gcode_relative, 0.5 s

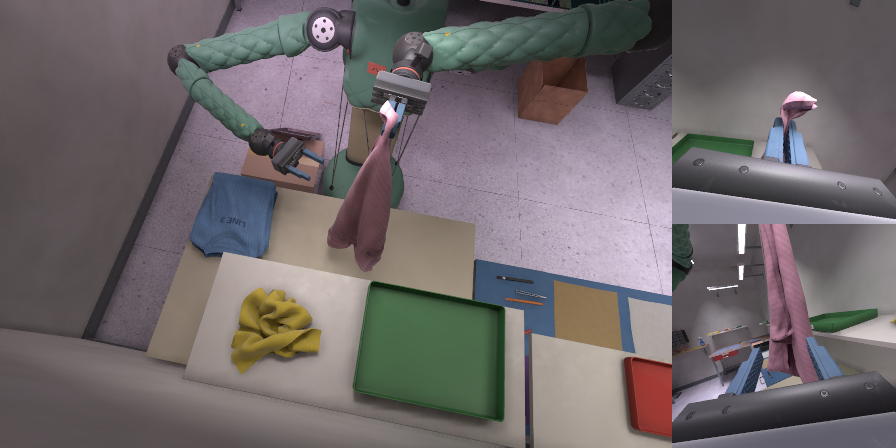R 608 -182 482, 40 90 17, 91 -41 0, 61. L 708 -1 855, 99 -12 0, -12 -99 0, 5. Camera 1159 -45 1434, -38 -3 -93, -18 98 4

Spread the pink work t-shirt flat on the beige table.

T1 G91 G1 X2.5 Y39.4 Z5.5 A-4.7 B2.0 C1.8 S64.5
T2 G91 G1 X0.2 Y0.2 Z-0.1 A0.0 B0.0 C0.0 S0.0
